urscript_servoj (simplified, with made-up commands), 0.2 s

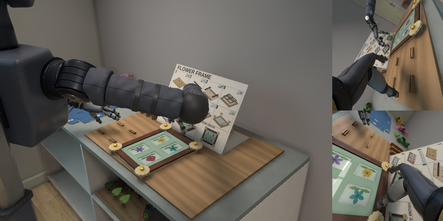R joints 44 71 -62 95 96 -43 -36, 511 -349 95, 1 -1 -100, 68 74 0, 96, tips 15 -12 123, 24 105 125, 7 106 126, -10 40 66, -21 39 59. L joints 66 40 -105 100 68 0 -32, 499 1 76, 45 -36 -82, 4 92 -38, 96, tips 15 12 123, 24 -106 124, 7 -107 125, -10 -40 66, -21 -39 60. Torso joints 754. Base. Camera -574 -769 748, 82 36 -44, 38 -93 -5
right: servoj([0.7746, 1.2320, -1.0786, 1.6522, 1.6707, -0.7557, -0.6367])
right: rq_move(0)
right: set_thumb([0.015, -0.012, 0.123])
right: set_index([0.024, 0.105, 0.125])
right: set_middle([0.007, 0.106, 0.126])
right: set_ring([-0.010, 0.040, 0.066])
right: set_little([-0.021, 0.039, 0.059])
left: servoj([1.1508, 0.6937, -1.8281, 1.7438, 1.1928, 0.0005, -0.5660])
left: rq_move(0)
left: set_thumb([0.015, 0.012, 0.123])
left: set_index([0.024, -0.106, 0.124])
left: set_middle([0.007, -0.107, 0.125])
left: set_ring([-0.010, -0.040, 0.066])
left: set_little([-0.021, -0.039, 0.060])
set_torso([0.754])
set_base([0.000, 0.000, 0.0000])

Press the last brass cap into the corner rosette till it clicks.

right: servoj([0.6918, 1.3905, -1.0607, 1.7269, 1.7559, -0.6722, -0.6435])
right: set_index([0.024, 0.106, 0.125])
right: set_middle([0.007, 0.107, 0.126])
left: servoj([1.1483, 0.6944, -1.8245, 1.7443, 1.1918, -0.0020, -0.5671])
left: set_index([0.024, -0.106, 0.125])
left: set_middle([0.006, -0.107, 0.125])
left: set_ring([-0.010, -0.040, 0.065])
set_base([0.000, 0.000, 0.0003])
